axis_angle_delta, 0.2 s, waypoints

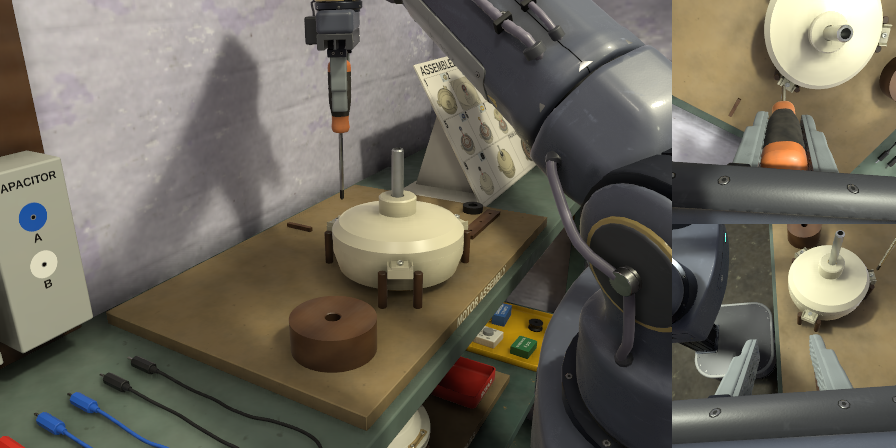R 330 -341 277, 1 70 -71, 100 0 1, 46. L 533 -132 257, 0 0 -100, -46 89 0, 29. Base. Camera 60 577 405, 53 -77 -37, -83 -56 -3

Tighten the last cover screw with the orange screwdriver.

right position: 0.0 0.0 0.0; rotation: 0.23 -0.97 -0.06 0.1
left position: -0.6 -2.2 0.3; rotation: 0.00 0.00 1.00 25.5; gripper: 0.0
base: 0.0 0.0 0.0
